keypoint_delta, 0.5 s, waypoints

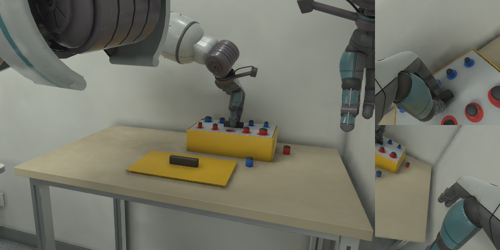R 309 114 544, 0 100 0, 58 0 81, 119, tips 21 -14 152, 30 130 154, 6 130 155. L 169 249 1036, 0 100 1, -38 1 -93, 8, tips 21 -43 153, 28 -71 154, 6 -71 154. Base. Camera 351, 0 25 97, 100 -2 0

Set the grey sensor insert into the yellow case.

R500500500 L500522500503500507497500493t502473489i500517493m501510496 B500500500
